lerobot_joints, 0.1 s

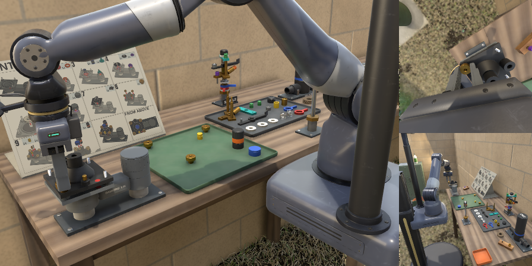R joints -67 54 49 0 77 -8, 290 552 120, 0 0 -100, 97 -25 0, 24. Torso joints 502. Base. Camera -346 723 443, 74 -56 -37, -62 -79 -4
{"j1.pos": -67.4, "j2.pos": 53.6, "j3.pos": 49.0, "j4.pos": -0.1, "j5.pos": 77.3, "j6.pos": -8.2, "grip.pos": 22, "t1.pos": 501.6, "forward.pos": 0.0, "left.pos": 0.0, "turn_left.pos": 0.0}

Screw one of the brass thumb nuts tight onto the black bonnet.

{"j1.pos": -67.4, "j2.pos": 53.5, "j3.pos": 49.2, "j4.pos": -0.1, "j5.pos": 77.1, "j6.pos": 15.4, "grip.pos": 14, "t1.pos": 501.6, "forward.pos": -0.1, "left.pos": 0.1, "turn_left.pos": 0.0}
